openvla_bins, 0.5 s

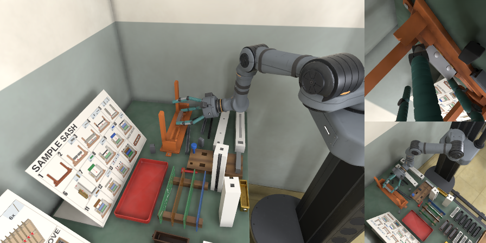R -21 -48 1062, -92 12 37, 32 77 56, 106. Base. Camera 1468, -3 -77 -64

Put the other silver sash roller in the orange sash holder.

128 128 128 128 128 128 237 128 128 128
